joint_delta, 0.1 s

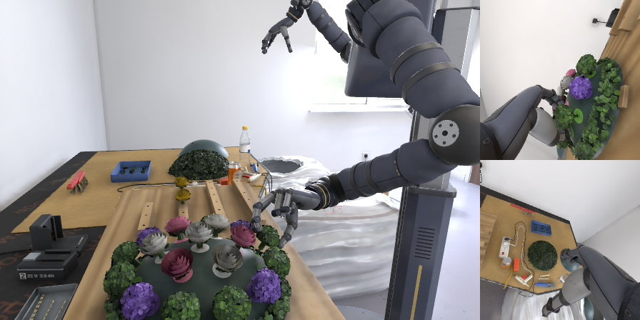R joints 68 76 -28 114 81 -99 30, 456 -393 604, 0 0 -100, 100 0 0, 96, tips 15 -12 123, 21 106 124, 4 106 125, -13 107 122, -28 104 102. L joints -37 39 -30 112 -72 -95 87, 232 431 166, 13 81 -57, -73 -31 -60, 45, tips 15 -16 124, 24 -76 125, 7 -77 126, -10 -43 56, -22 -42 51. Torso joints 837. Base. Camera 71 1004 471, 36 -90 -24, -93 -37 1

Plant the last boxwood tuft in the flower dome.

R500501500500500501500500 L465506498570477470463531t500518500i500481500m500481500r500502506l500501503
